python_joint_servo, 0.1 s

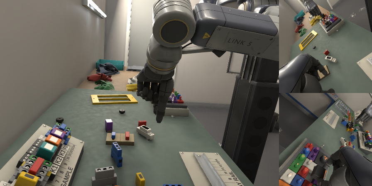R joints 72 78 -112 127 92 -50 -42, 273 -117 965, -1 1 -100, -1 100 1, 11, tips 16 29 124, 17 65 126, 6 45 63, -10 43 56, -22 41 51. L joints 83 73 -83 84 109 -94 -88, 383 369 1003, 0 0 -100, 0 100 0, 21, tips 15 -21 124, 15 -72 126, 6 -43 74, -10 -40 66, -21 -39 60. Torso joints 648. Base. Camera 470 817 1179, -8 -96 -28, -99 6 8
right.servo_j([1.259, 1.369, -1.956, 2.222, 1.597, -0.867, -0.727])
right.gripper.move(0.011)
right.move_thumb(0.016, 0.029, 0.124)
right.move_index(0.017, 0.065, 0.126)
right.move_middle(0.006, 0.045, 0.063)
right.move_ring(-0.010, 0.043, 0.056)
right.move_little(-0.022, 0.041, 0.051)
left.servo_j([1.442, 1.276, -1.446, 1.459, 1.910, -1.648, -1.533])
left.gripper.move(0.021)
left.move_thumb(0.015, -0.021, 0.124)
left.move_index(0.015, -0.072, 0.126)
left.move_middle(0.006, -0.043, 0.074)
left.move_ring(-0.010, -0.040, 0.066)
left.move_little(-0.021, -0.039, 0.060)
torso.move(0.648)
base.move(0.000, 0.000, 0.000)

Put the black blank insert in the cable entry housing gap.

right.servo_j([1.257, 1.369, -1.962, 2.224, 1.582, -0.863, -0.714])
right.gripper.move(0.000)
right.move_thumb(0.018, 0.050, 0.117)
right.move_index(0.019, 0.044, 0.118)
right.move_ring(-0.010, 0.042, 0.056)
right.move_little(-0.021, 0.041, 0.051)
left.servo_j([1.443, 1.276, -1.446, 1.461, 1.910, -1.648, -1.532])
left.move_middle(0.006, -0.044, 0.074)
